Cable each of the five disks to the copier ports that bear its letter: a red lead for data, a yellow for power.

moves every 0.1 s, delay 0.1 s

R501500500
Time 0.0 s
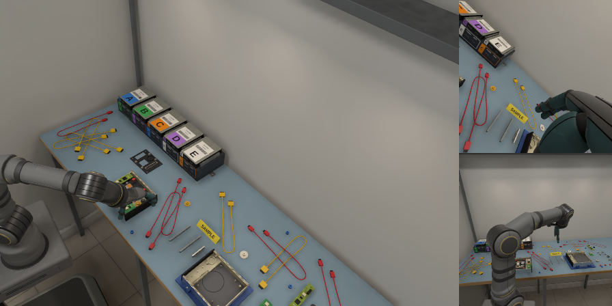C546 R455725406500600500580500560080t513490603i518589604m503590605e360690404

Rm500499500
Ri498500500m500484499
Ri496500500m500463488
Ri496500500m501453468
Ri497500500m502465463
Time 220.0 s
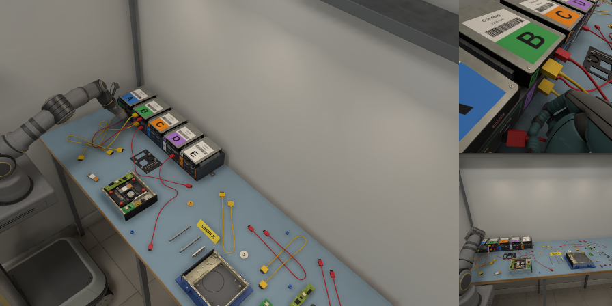C546 R403792580501585553570537439000t512530590i517540591m506537553e372715498

hold
hold
hold
hold
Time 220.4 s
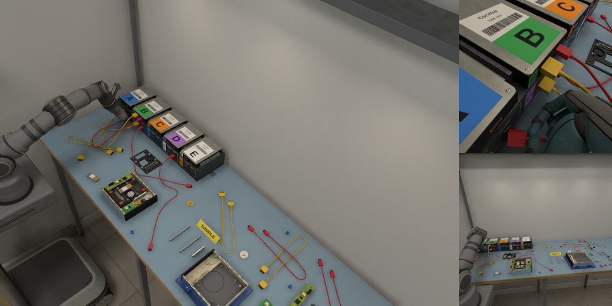C546 R403792580497583556568542441000t511530590i517539591m506537553e373714496

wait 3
R499499500
R497499499t504508496i501493495
R496499497
R496499496t504509496
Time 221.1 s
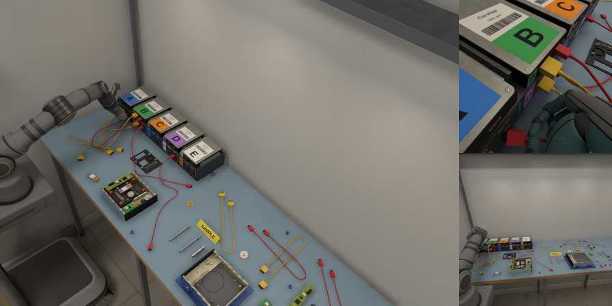C546 R403791580497583556568543441000t511530590i517539591m506537553e373714496

Rt504508496
Rt504505498i501496497
R499500499
Rm500500501
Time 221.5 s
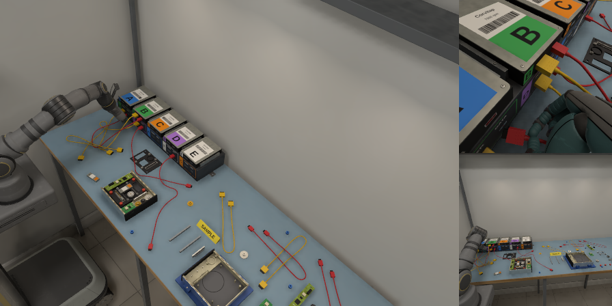C546 R402791579497583556568543441000t511530591i517539591m506537553e373713495

hold
hold
R500499499501500502500m500500501
R501499499502501505500
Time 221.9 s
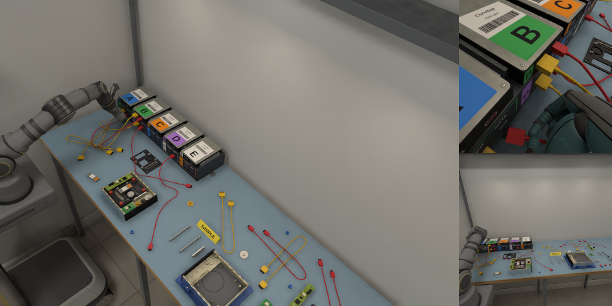C546 R402791579497583556568543441000t511530591i517539591m506537554e373713495

R501500497504501511500
R502501497506502516500
R502501496508502520500
R502500497510503521500
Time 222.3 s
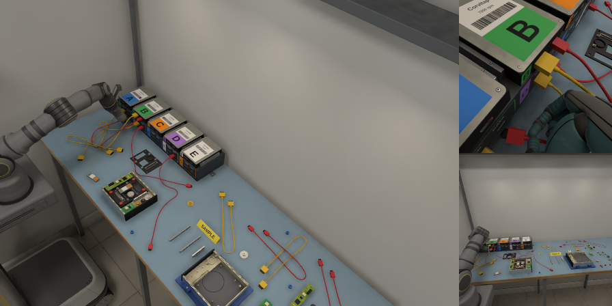C546 R402792579489580560562552442000t511530591i517539591m506537554e375714493

R502499498509503518500
R502499498507502514500
R502499499
hold
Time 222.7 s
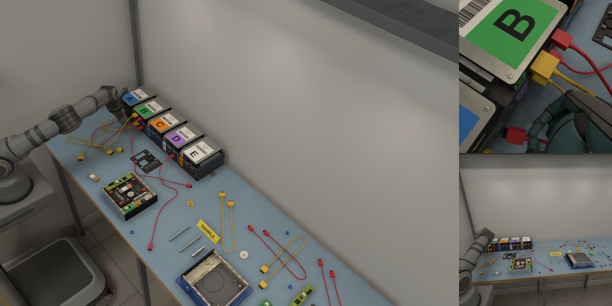C546 R402791578477571567550567446000t511530591i517539591m506537554e380717488

hold
hold
hold
R500500500501500502500
R500500500503501505500
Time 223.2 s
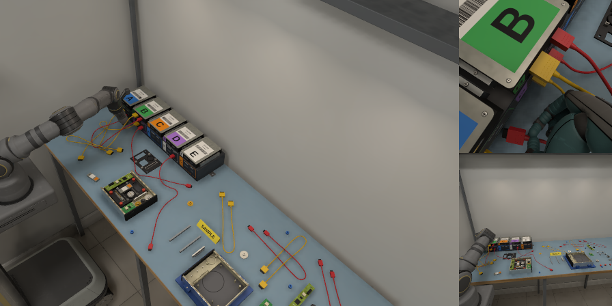C546 R402791578476570567549569446000t511530591i517539591m506537554e381717487

R500500500506501510500
R501500499508501515500
R501500499508501516500
R501500499508501514500
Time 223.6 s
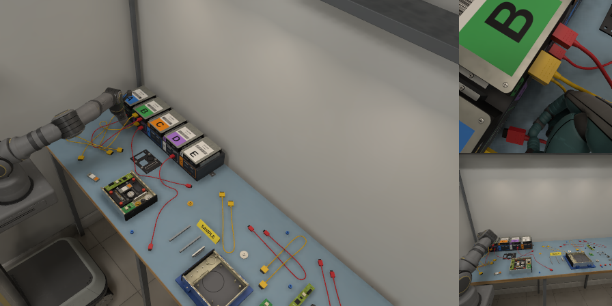C546 R402791579470563571541576450000t511530591i517539591m506537554e383719485

R501500500506501510500
hold
hold
hold
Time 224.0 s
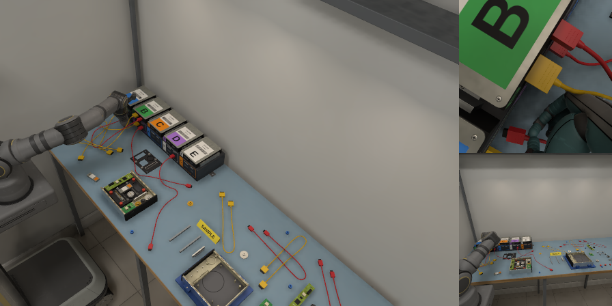C546 R402791579464555575532583454000t511530591i517539591m506537554e385723482

R500499499500500500500
hold
hold
hold
hold
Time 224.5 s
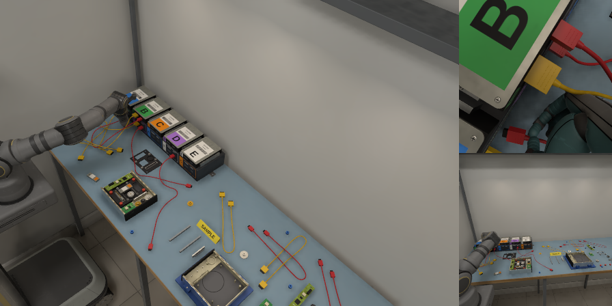C546 R401791579464555575532583454000t511530591i517539591m506537554e385723482

R501499501
R502499502
R503499503
R503499503
R503499503
R503499502500501500500
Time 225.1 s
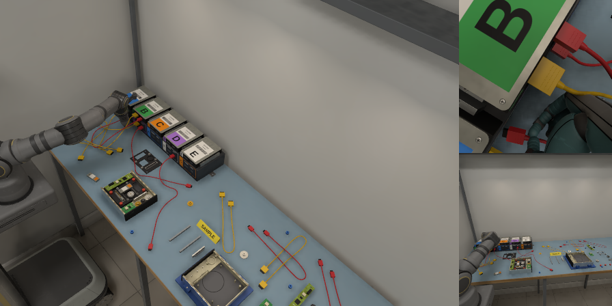C546 R402791579464555575532583454000t511530591i517539591m506537554e385724482

R503498502500503500500
R501498501500509500500
R500498500500516500500t504506498i501495497
R498499501500521500500t504507497i501494496m500500499
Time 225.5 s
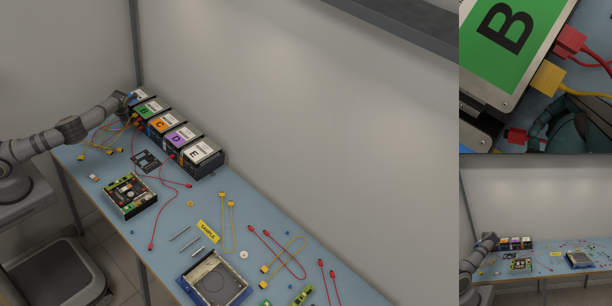C546 R402791580467555577530583453000t511530590i517539591m506537554e385723483

R497500501500524500500
R495500503501525500500t504508496i501493495
R495500505501523499500t504509496
R497500506501517499500i501492495
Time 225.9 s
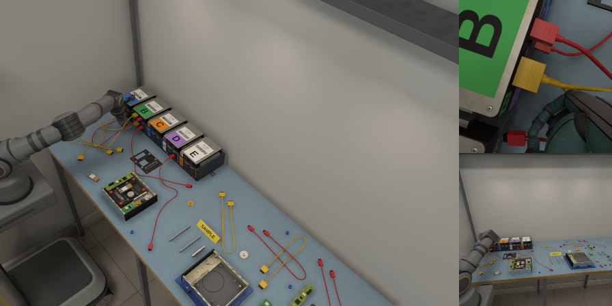C546 R402791580484555582520583448000t511531591i517539591m506537553e383719483

R499500506501509499500
R502500506501503499500
R503500505501500499500m500501499
R503500504501499499500
